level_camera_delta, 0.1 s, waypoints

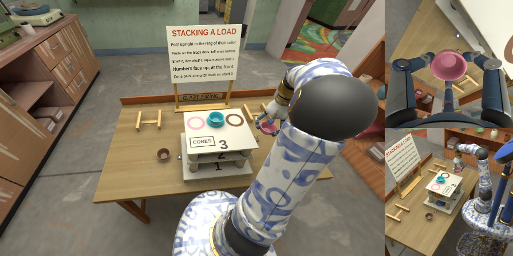R 340 504 446, 1 100 1, -36 -1 93, 60, tips 0 -39 146, 33 18 146, -33 19 146. Base. Head -6 49. Camera 738, 0 75 66, 100 0 0

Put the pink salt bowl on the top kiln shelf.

R469458503500500500485t500512497i484491495m517491495 B501500500
